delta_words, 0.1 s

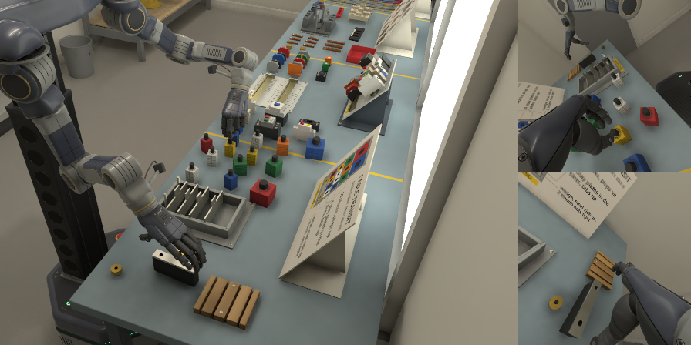R -169 863 734, -4 100 -8, 91 0 -41, 96, tips 15 -36 106, 21 130 107, 4 130 108, -12 131 105, -31 124 85. L -55 862 1262, 0 100 0, 23 0 97, 16, tips 15 -32 125, 24 -62 126, 6 -62 126, -10 -40 66, -22 -39 59. Base. Camera 960, 3 63 77, 100 -5 0

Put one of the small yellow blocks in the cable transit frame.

R right 0t500500501i500500500m500500500r500500500l500501499 L right 1 down 18 away 1 tipaway 0 close 10t500494500i500507500m500506500r500500501l500500500 B500500500
